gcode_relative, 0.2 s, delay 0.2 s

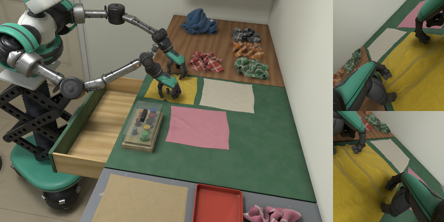R 716 -67 855, 1 0 -100, 98 22 1, 40, tips 15 16 124, 23 70 125, 6 72 124, -10 40 66, -21 39 59. L 721 125 855, 1 0 -100, -98 20 -1, 43, tips 15 -15 125, 23 -73 125, 6 -74 125, -10 -40 66, -21 -39 60. Base. Camera 877 -1214 1643, -11 79 -60, 98 18 5

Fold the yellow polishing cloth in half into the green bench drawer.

T1 G91 G1 X0.0 Y0.0 Z0.0 A0.0 B0.0 C0.0 S29.6
T1 M100 (thumb) 0.0 -2.1 0.6
T1 M100 (index) 0.4 1.4 0.5
T1 M100 (middle) 0.1 2.2 0.6
T2 G91 G1 X0.0 Y0.0 Z0.0 A0.0 B0.0 C0.0 S8.4
T2 M100 (thumb) 0.6 -6.8 -1.6
T2 M100 (index) -0.5 4.8 -0.7
T2 M100 (middle) 0.0 4.4 -1.1
T2 M100 (ring) 0.0 0.0 -1.0
T2 M100 (little) 0.5 0.0 -1.1
